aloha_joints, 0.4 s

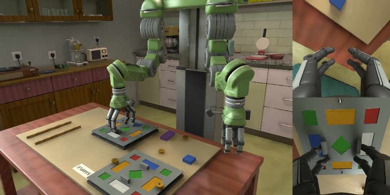R joints -18 -21 82 44 49 -132 67, 468 -69 47, 0 1 -100, 100 -1 0, 92, tips 18 -53 146, 18 55 146, -18 42 146, -18 -40 146. L joints 33 -28 86 53 56 -143 53, 399 408 75, 0 0 -100, -86 -51 0, 33, tips 19 25 147, 18 -25 146, -18 -25 147, -18 25 147. Torso joints 653. Base. Camera 1101 660 480, -71 -64 -30, -66 75 -3
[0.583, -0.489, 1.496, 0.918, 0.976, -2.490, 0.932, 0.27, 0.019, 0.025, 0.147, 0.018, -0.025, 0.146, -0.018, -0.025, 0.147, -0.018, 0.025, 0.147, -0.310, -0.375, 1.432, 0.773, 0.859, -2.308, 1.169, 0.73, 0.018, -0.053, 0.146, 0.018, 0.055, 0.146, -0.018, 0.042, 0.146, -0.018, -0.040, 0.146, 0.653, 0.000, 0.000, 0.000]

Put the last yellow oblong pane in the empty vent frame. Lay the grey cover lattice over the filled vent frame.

[0.583, -0.488, 1.497, 0.917, 0.976, -2.490, 0.932, 0.27, 0.019, 0.025, 0.147, 0.018, -0.025, 0.147, -0.018, -0.025, 0.147, -0.018, 0.025, 0.147, -0.307, -0.371, 1.434, 0.765, 0.867, -2.311, 1.170, 0.82, 0.018, -0.060, 0.146, 0.018, 0.062, 0.146, -0.018, 0.052, 0.146, -0.018, -0.050, 0.146, 0.653, 0.000, 0.000, 0.000]
